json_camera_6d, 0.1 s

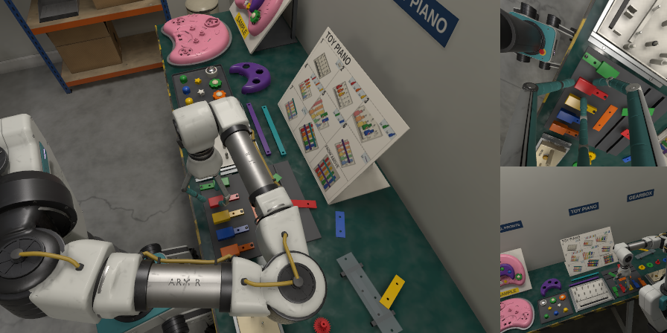R -100 82 892, 5 57 82, 96 -25 12, 42, tips 0 -28 200, 24 14 200, -23 13 200. Base. Camera 812, -5 -58 -82
{"arm": {"position": [-0.100, 0.082, 0.892], "rotation": [-0.278, -0.778, 0.563, 0.959, -0.253, 0.124], "gripper": 0.042, "thumb": [0.000, -0.028, 0.200], "index": [0.024, 0.014, 0.200], "middle": [-0.023, 0.013, 0.200]}, "base": [0.000, 0.000, 0.000]}

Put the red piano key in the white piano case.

{"arm": {"position": [-0.101, 0.083, 0.894], "rotation": [-0.278, -0.778, 0.563, 0.959, -0.253, 0.124], "gripper": 0.043, "thumb": [0.000, -0.028, 0.200], "index": [0.024, 0.014, 0.200], "middle": [-0.024, 0.014, 0.200]}, "base": [0.000, 0.000, 0.000]}
